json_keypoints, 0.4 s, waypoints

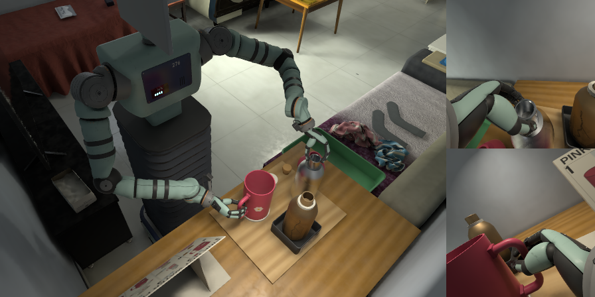R 462 24 932, 38 89 -26, 92 -40 0, 5, tips 13 30 105, 18 48 105, 3 48 105. L 526 308 1053, 34 -38 -86, -75 -66 0, 38, tips 13 -13 105, 18 -64 105, 3 -63 106. Base. Camera 860 -420 1924, -50 43 -75, 63 77 2
{"right": {"points": [415.5, -82.4, 963.4, 450.0, 29.0, 932.1, 473.3, 18.8, 932.1], "thumb": [13.0, 30.2, 104.6], "index": [18.2, 48.3, 104.8], "middle": [3.1, 48.2, 104.8]}, "left": {"points": [485.3, 353.5, 1156.5, 504.0, 288.3, 1053.3, 547.5, 327.0, 1053.1], "thumb": [13.0, -13.0, 104.6], "index": [17.6, -64.2, 105.2], "middle": [3.0, -63.3, 105.8]}, "base": [0.0, 0.0, 0.000]}

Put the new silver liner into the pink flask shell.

{"right": {"points": [415.6, -82.5, 963.2, 450.3, 28.8, 932.1, 473.1, 18.9, 932.0], "thumb": [12.6, 31.0, 104.2], "middle": [3.1, 47.5, 104.9]}, "left": {"points": [485.4, 353.9, 1169.2, 510.3, 294.4, 1066.0, 540.6, 320.7, 1066.0], "thumb": [15.0, -40.5, 97.5], "index": [16.8, -45.6, 101.1], "middle": [3.2, -53.1, 102.5]}, "base": [0.0, -0.2, 0.000]}
